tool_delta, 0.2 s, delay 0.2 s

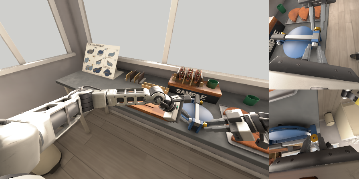R 323 377 267, -67 65 36, -47 1 -88, 24. L 247 378 307, 76 64 -5, -42 43 -80, 20. Base. Head 24 34. Camera 438, 0 56 83, 100 0 0

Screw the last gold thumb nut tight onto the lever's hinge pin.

R500499501463500544476 L499500500539501540514 B500500500
